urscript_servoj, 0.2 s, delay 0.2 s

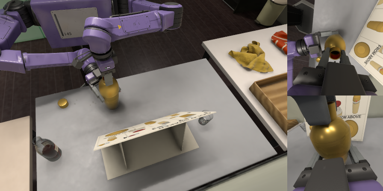R joints 94 18 70 123 -148 -86 128, 475 98 92, 84 45 -31, 47 -88 0, 76. L joints 108 34 93 97 -28 -126 -146, 473 97 197, 0 0 -100, 97 23 0, 35. Torso joints 654. Base. Camera 934 114 738, -54 16 -83, 22 97 4
servoj([1.6443, 0.3190, 1.2286, 2.1408, -2.5793, -1.4964, 2.2313]) # right
rq_move(49) # right
servoj([1.8922, 0.5896, 1.6263, 1.7005, -0.4942, -2.2018, -2.5530]) # left
rq_move(161) # left
set_torso([0.654])
set_base([0.000, 0.000, 0.0000])

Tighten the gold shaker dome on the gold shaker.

servoj([1.6455, 0.3239, 1.2256, 2.1413, -2.5906, -1.4831, 2.2293]) # right
rq_move(76) # right
servoj([1.8616, 0.5903, 1.6561, 1.7006, -0.4908, -2.2312, -2.6874]) # left
rq_move(255) # left
set_base([0.000, 0.000, -0.0002])
